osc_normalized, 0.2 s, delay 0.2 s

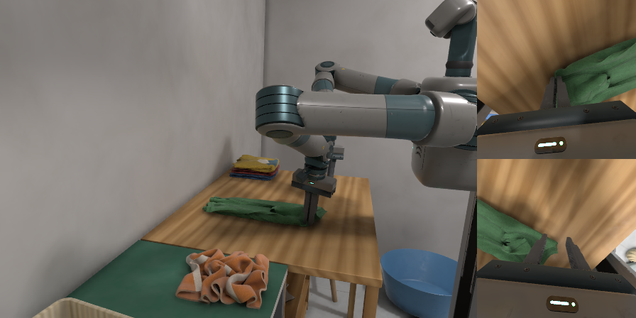R 413 -139 832, 5 7 -100, -92 -37 -7, 50. L 429 39 779, 7 -20 -98, 96 -24 12, 4. Base. Camera 333 1152 1254, 28 -93 -24, -96 -30 1

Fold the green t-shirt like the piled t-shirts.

[-0.002, 0.087, -0.102, -0.023, -0.003, 0.001, 0.22, 0.002, 0.006, 0.002, -0.057, 0.014, 0.028, 0.94, 0.000, 0.000, 0.000]
